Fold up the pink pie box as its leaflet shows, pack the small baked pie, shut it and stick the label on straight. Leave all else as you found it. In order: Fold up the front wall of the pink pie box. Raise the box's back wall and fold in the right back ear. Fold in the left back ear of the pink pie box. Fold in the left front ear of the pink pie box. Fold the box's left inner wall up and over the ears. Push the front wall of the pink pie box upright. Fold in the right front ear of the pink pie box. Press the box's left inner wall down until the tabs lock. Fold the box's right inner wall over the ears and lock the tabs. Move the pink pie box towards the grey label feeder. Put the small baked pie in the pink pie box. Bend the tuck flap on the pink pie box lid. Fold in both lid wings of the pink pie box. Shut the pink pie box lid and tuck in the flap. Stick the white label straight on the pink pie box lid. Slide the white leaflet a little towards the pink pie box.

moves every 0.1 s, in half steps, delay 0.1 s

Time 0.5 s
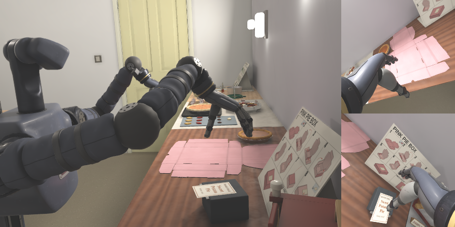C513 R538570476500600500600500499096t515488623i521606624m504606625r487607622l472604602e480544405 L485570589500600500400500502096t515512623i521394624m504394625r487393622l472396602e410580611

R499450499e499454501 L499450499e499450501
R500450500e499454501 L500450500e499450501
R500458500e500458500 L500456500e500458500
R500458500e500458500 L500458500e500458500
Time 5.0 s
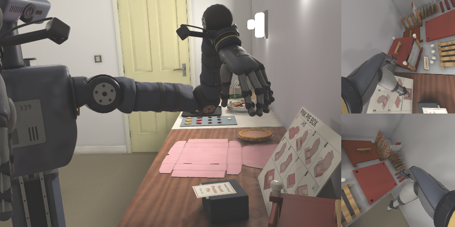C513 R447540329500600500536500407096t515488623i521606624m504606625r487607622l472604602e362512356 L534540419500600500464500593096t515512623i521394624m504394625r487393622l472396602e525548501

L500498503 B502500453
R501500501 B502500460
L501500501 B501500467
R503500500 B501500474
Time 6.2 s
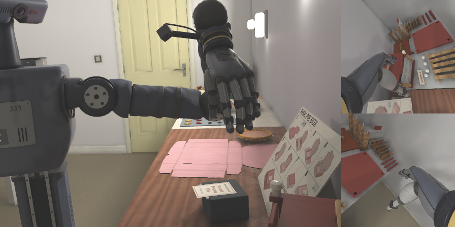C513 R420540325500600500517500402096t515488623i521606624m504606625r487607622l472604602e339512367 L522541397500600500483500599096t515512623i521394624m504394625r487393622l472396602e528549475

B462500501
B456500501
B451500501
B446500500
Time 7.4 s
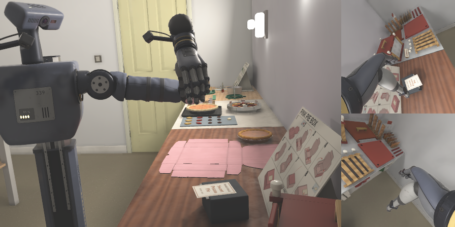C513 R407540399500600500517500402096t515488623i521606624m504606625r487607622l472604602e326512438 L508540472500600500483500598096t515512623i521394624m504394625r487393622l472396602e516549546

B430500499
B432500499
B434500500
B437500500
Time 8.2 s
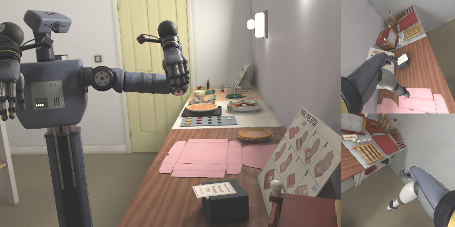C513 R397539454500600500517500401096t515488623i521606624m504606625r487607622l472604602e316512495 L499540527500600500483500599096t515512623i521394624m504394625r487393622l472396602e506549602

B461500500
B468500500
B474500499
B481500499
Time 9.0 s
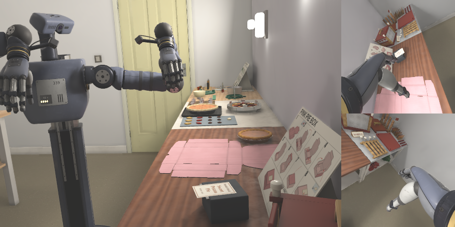C513 R393539475500600500517500402096t515488623i521606624m504606625r487607622l472604602e312512518 L495540548500600500483500599096t515512623i521394624m504394625r487393622l472396602e502549625

B501500520
R503498503 L502500504 B501500529
R504498504 B501500536
B502500543
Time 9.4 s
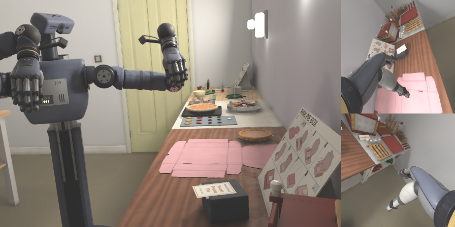C513 R403540476500600500524500403096t515488623i521606624m504606625r487607622l472604602e318512515 L500540556500600500476500597096t515512623i521394624m504394625r487393622l472396602e502549632

L500500500 B503500550
B503500557
R501500501 L500500503 B503500562
B503500567
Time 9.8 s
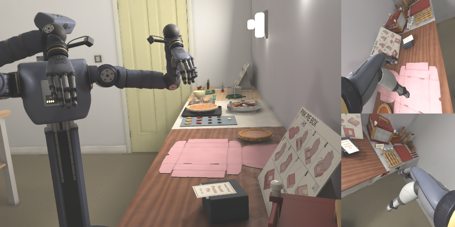C513 R427540483500600500539500408096t515488623i521606624m504606625r487607622l472604602e336512508 L509540577500600500461500592096t515512623i521394624m504394625r487393622l472396602e499549652

B503500572
B503500576
B504500578
B504500580
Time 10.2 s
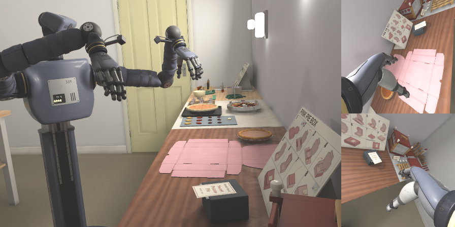C513 R457540500500600500558500419096t515488623i521606624m504606625r487607622l472604602e362512504 L516540610500600500442500581096t515512623i521394624m504394625r487393622l472396602e490549680

B504500582
B504500582
R500498503 L499498501 B504500582
B503500580
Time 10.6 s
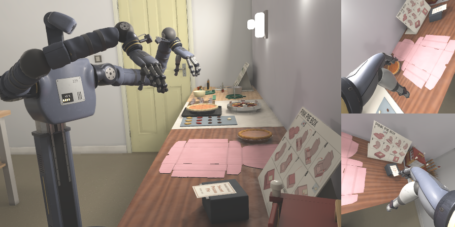C513 R485540526500600500577500436096t515488623i521606624m504606625r487607622l472604602e392512506 L516540647500600500423500564096t515512623i521394624m504394625r487393622l472396602e473549707

B503500577
B504500574
B504500570
R500500497 B503500565
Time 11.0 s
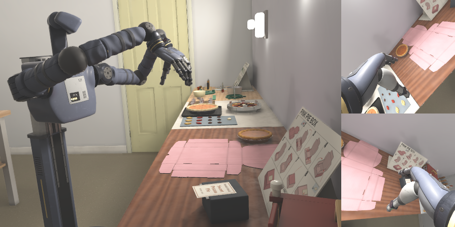C513 R505539556500600500589500455096t515488623i521606624m504606625r487607622l472604602e419512515 L506540681500600500411500545096t515512623i521394624m504394625r487393622l472396602e451549730

B503500559
R497500497 B503500553
B502500547
L500500497 B502500539
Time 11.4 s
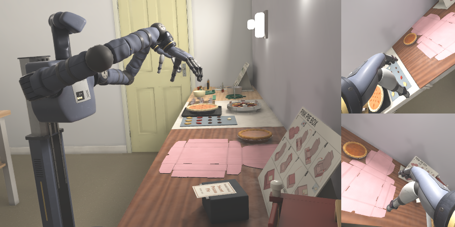C513 R515540580500600500596500472096t515488623i521606624m504606625r487607622l472604602e439512526 L494540704500600500404500528096t515512623i521394624m504394625r487393622l472396602e430549743

L500500497 B502500531
B501500523
R500500497 B500500515
R498498496 L501498496 B500500507
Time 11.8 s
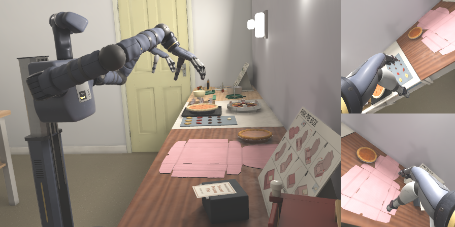C513 R518540593500600500598500480096t515488623i521606624m504606625r487607622l472604602e448512533 L487540715500600500402500520096t515512623i521394624m504394625r487393622l472396602e418549748

hold
hold
L500500500
hold
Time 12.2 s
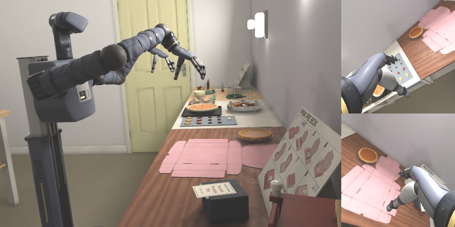C513 R518540594500600500598500481096t515488623i521606624m504606625r487607622l472604602e449512534 L487540715500600500402500519096t515512623i521394624m504394625r487393622l472396602e416549749

hold
R499500499
hold
hold
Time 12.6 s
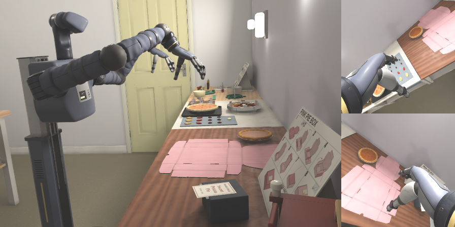C513 R518540594500600500598500481096t515488623i521606624m504606625r487607622l472604602e449512534 L487540715500600500402500519096t515512623i521394624m504394625r487393622l472396602e416549749

hold
hold
R499500501501500501500
R499504507507500501500
R499508518514500502500
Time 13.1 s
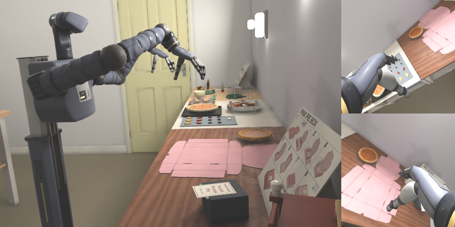C513 R518540594499600501598501481096t515488623i521606624m504606625r487607622l472604602e449512534 L487540715500600500402500519096t515512623i521394624m504394625r487393622l472396602e416549749

R498510531523502505500e501508499
R496512543534504507500e503510497
R493512551543504510500e504518496
R492508561550506514500e504524496
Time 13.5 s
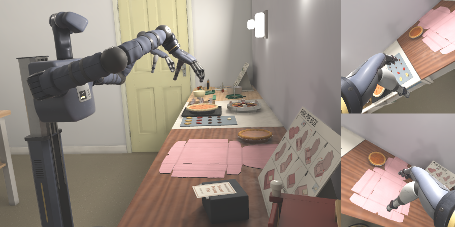C513 R517542603495597522598509480096t515488623i521606624m504606625r487607622l472604602e450514533 L487540715500600500402500519096t515512623i521394624m504394625r487393622l472396602e416549749

R490502570559510519500e504526496
R487494575569514526500e504532493
R489480577576518530500e504536493
R491464574583522537500e504540493
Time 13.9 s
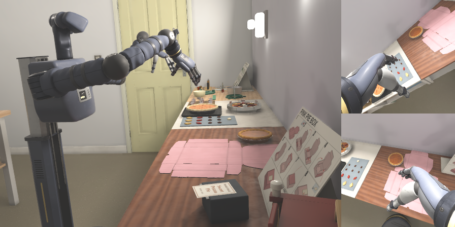C513 R515541620485575564592534482096t515488623i521606624m504606625r487607622l472604602e451520533 L487540715500600500402500519096t515512623i521394624m504394625r487393622l472396602e416549749

R494450565589524545500e504542493
R503436552595528556500e501546490
R515424533600530566500e501550493
R532416510603532574500e500552492
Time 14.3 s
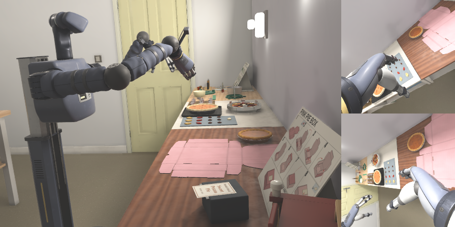C513 R515526635486510598570571503096t515488623i521606624m504606625r487607622l472604602e451529531 L487540715500600500402500519096t515512623i521394624m504394625r487393622l472396602e416549749

R550416481608532581500e498556493
R568424451611532589500e495558493
R583444422614530598500e491556489
R591464399618526602500e491554492
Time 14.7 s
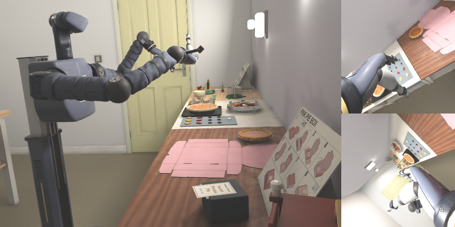C513 R528506628528438573525578557096t515488623i521606624m504606625r487607622l472604602e451541530 L487540715500600500402500519096t515512623i521394624m504394625r487393622l472396602e416549749

R588484385621520602500
R571490388621512599500
R546492403618504590500
R521486421616496583500
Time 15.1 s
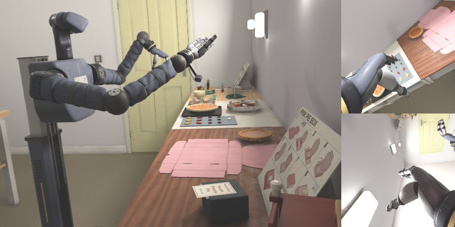C513 R548502602584446507498509600096t515488623i521606624m504606625r487607622l472604602e449551528 L487540715500600500402500519096t515512623i521394624m504394625r487393622l472396602e416549749

R505488436613492578500
R495498444609490577500
R488516448603492577500
R483534454595494577500
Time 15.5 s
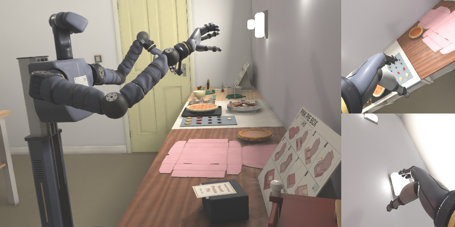C513 R549504587599508491512432572096t515488623i521606624m504606625r487607622l472604602e447554526 L487540715500600500402500519096t515512623i521394624m504394625r487393622l472396602e416549749

R476548461585494576500
R468554467575496575500
R461564469562500571500e488512483
R462576462545506566500
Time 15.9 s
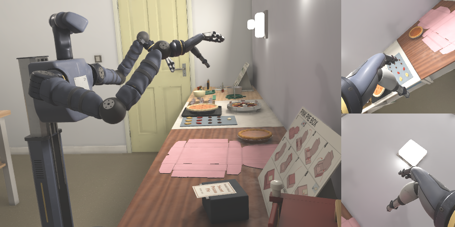C513 R543517580579560517555420524096t515488623i521606624m504606625r487607622l472604602e445558525 L487540715500600500402500519096t515512623i521394624m504394625r487393622l472396602e416549749

R466592449528512564500
R469604433512518560500
R470610420499520557500e479518478
R468612413492522553500e479520481
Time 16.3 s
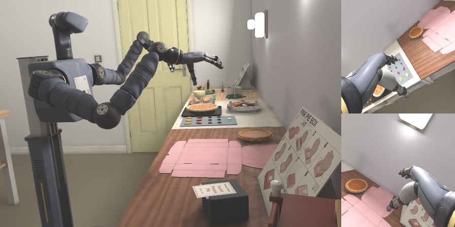C513 R534539568547585523587451503096t515488623i521606624m504606625r487607622l472604602e441561519 L487540715500600500402500519096t515512623i521394624m504394625r487393622l472396602e416549749

R466608414488522549500e479516478
R463596416486520544500e479512478
R459582427485518540500e482508481
R459568435487516534500e484510485
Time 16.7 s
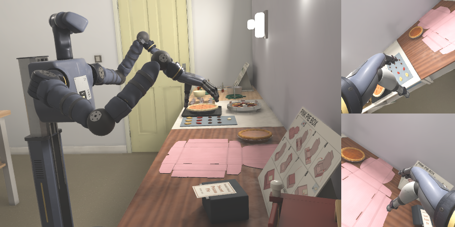C513 R525562549516598511598485491096t515488623i521606624m504606625r487607622l472604602e436565515 L487540715500600500402500519096t515512623i521394624m504394625r487393622l472396602e416549749

R461558445490512532500
R464544456492510526500
R472534466494508519500
R479524475495506514500
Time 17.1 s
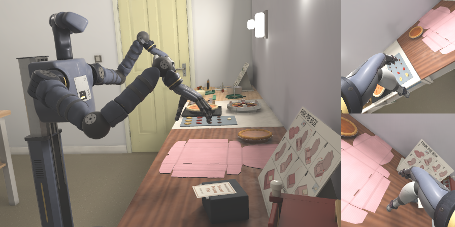C513 R516574538496600504598505482096t515488623i521606624m504606625r487607622l472604602e433567511 L487540715500600500402500519096t515512623i521394624m504394625r487393622l472396602e416549749

R487512485496504510500
R494504495
hold
hold
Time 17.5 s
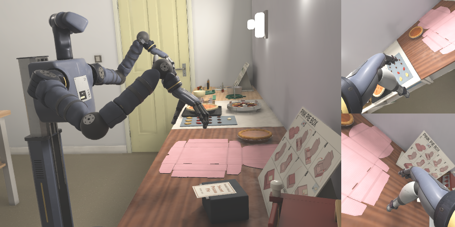C513 R513576535490599502597510479096t515488623i521606624m504606625r487607622l472604602e432567510 L487540715500600500402500519096t515512623i521394624m504394625r487393622l472396602e416549749

R510510498 L511540483500500503500
R518522495 L521582465502500504500
R523530496 L525600458502502507500
R523530496 L525598458500502506500
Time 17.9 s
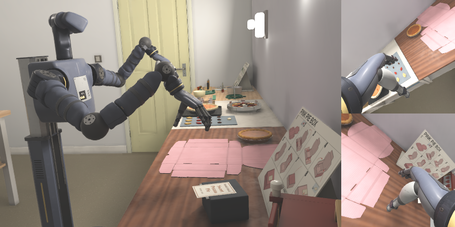C513 R515579534490599502597510479096t515488623i521606624m504606625r487607622l472604602e432568510 L489552710498600501402497519096t515512623i521394624m504394625r487393622l472396602e416553748

R520528496 L523596458500500506500
R520526496 L523594458500500506500
R521526495 L528592455502500504500
R521528495 L532588454502500504500
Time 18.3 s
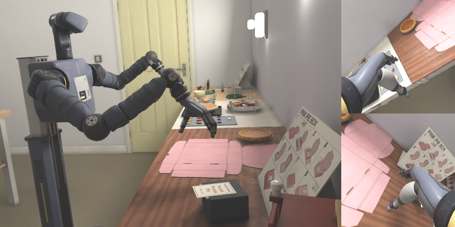C513 R520585533490599502597510479096t515488623i521606624m504606625r487607622l472604602e433569512 L495573701492600501402492520096t515512623i521394624m504394625r487393622l472396602e415557748

R518526495 L534568458500500503500e535500489
R514520497 L538548459499500501500e547548473
R513518498 L544538456e557564460
R515522498 L556530448500500500500e567568445
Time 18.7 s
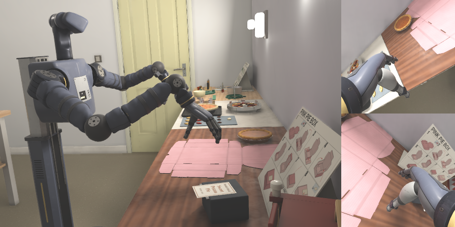C513 R524591533490599502597510479096t515488623i521606624m504606625r487607622l472604602e434570514 L502587692490599502403490520096t515512623i521394624m504394625r487393622l472396602e422558745

R517528497 L570524437e582562429
R517532497503498500500 L578518428
R515532495 L578514428
R515530495500500500500 L578512428
